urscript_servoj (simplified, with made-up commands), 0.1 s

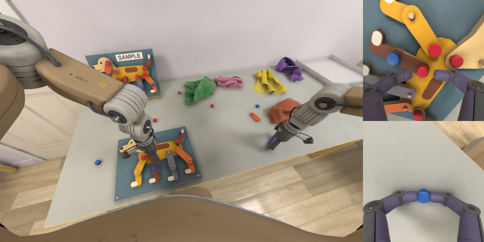R joints 97 57 -126 92 -59 2 -13, 366 -445 -3, 0 0 -100, -74 67 0, 14, tips 0 -16 129, 0 15 129. L joints 103 8 -120 118 -60 -3 57, 289 123 43, 0 0 -100, 76 65 0, 33, tips 0 24 130, 0 -26 132. Torso joints 472. Base. Head 0 53. Camera 97 -2 553, 59 0 -80, 0 -100 0
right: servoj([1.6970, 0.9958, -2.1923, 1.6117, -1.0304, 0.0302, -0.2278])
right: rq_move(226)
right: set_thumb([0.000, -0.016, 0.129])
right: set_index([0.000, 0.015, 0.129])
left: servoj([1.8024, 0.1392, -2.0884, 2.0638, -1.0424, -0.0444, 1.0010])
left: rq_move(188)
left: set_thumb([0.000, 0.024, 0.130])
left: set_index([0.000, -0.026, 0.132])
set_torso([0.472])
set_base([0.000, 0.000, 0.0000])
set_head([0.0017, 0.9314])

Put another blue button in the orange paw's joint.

right: servoj([1.6963, 0.9951, -2.1923, 1.6107, -1.0300, 0.0307, -0.2278])
right: rq_move(255)
right: set_thumb([0.000, -0.005, 0.122])
right: set_index([0.000, -0.002, 0.119])
left: servoj([1.8150, 0.1745, -2.0940, 2.0470, -1.0412, -0.0234, 0.9517])
left: rq_move(194)
left: set_index([0.000, -0.023, 0.131])
set_base([0.000, 0.000, -0.0006])
set_head([0.0035, 0.9308])
